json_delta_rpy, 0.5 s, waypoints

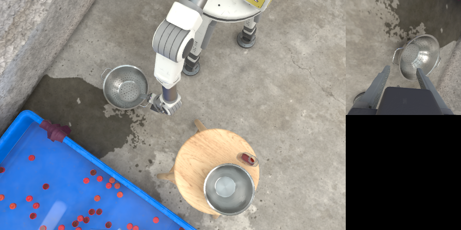R 464 -36 206, 1 -47 -88, 20 -87 46, 60. Camera 612 201 1438, -12 -9 -99, -57 82 -1

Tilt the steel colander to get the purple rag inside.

{"arm": {"position": {"x": -10.9, "y": -16.0, "z": -43.3}, "rotation": {"roll": 3.4, "pitch": -4.0, "yaw": -11.5}, "grip": 0.74}}
